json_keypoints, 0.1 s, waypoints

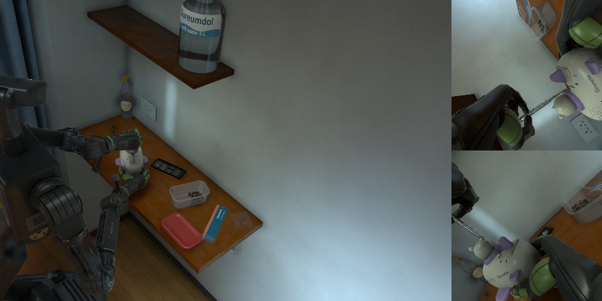R 460 17 80, 45 88 -11, 89 -46 -3, 73, tips 16 3 125, 21 92 126, 4 90 125, -12 85 121, -28 104 102. L 475 29 250, 76 64 -13, -63 77 8, 0, tips 18 -34 107, 19 -52 107, 7 -45 62, -10 -43 56, -22 -42 51. Base. Camera -286 -1063 1271, 61 49 -62, 71 -69 14
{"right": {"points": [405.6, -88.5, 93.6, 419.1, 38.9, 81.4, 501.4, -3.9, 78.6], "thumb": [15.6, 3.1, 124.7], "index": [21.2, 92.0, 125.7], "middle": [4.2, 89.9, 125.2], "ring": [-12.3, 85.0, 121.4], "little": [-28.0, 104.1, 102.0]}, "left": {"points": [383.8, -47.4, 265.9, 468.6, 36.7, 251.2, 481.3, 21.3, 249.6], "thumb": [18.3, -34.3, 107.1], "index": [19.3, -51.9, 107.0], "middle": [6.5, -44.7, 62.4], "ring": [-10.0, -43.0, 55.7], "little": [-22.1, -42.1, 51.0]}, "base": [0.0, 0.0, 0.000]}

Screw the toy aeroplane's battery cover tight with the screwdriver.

{"right": {"points": [405.3, -88.6, 93.0, 425.4, 35.4, 81.1, 494.5, -0.4, 78.8], "thumb": [19.4, 57.1, 111.6], "index": [19.8, 55.6, 121.3], "middle": [5.9, 70.7, 122.0], "little": [-28.1, 104.8, 101.3]}, "left": {"points": [384.1, -47.3, 268.0, 468.9, 36.8, 253.4, 481.6, 21.4, 251.8], "thumb": [18.7, -48.2, 101.1], "index": [23.3, -35.8, 93.0], "middle": [6.5, -45.7, 61.6], "ring": [-10.2, -43.0, 55.3], "little": [-22.3, -42.1, 50.3]}, "base": [0.1, -0.9, 0.000]}
